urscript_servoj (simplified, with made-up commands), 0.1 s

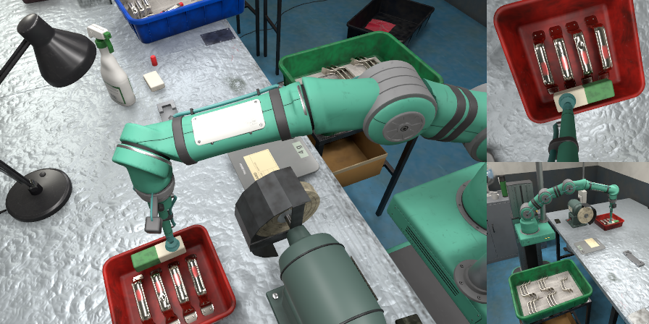R joints -75 52 7 44 -24 87 52, 247 724 923, -1 6 -100, 5 100 6, 0. Torso joints 537. Camera -167 677 1661, 60 -19 -77, -36 -93 -5
servoj([-1.3057, 0.9117, 0.1193, 0.7709, -0.4162, 1.5207, 0.9087])
rq_move(255)
set_torso([0.537])

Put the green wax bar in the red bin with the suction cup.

servoj([-1.3072, 0.9054, 0.1550, 0.7954, -0.3878, 1.4419, 0.9389])
